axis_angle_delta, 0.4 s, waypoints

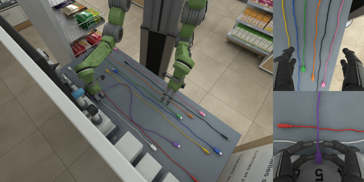R 531 -183 26, 0 0 -100, 34 94 0, 19, tips 19 -18 130, 18 17 130, -18 17 130, -18 -18 131. L 350 238 68, 0 0 -100, -96 26 0, 126, tips 18 74 147, 18 -74 147, -18 -74 147, -18 74 147. Base. Camera 843 216 821, -48 -20 -85, -39 92 1

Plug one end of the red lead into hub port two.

right position: -0.1 0.0 0.8; gripper: 2.1; thumb: 0.0 -0.1 0.0; index: 0.0 0.2 0.0; middle: 0.0 0.2 0.0; ring: 0.0 -0.2 0.0
left position: 0.0 0.0 0.0
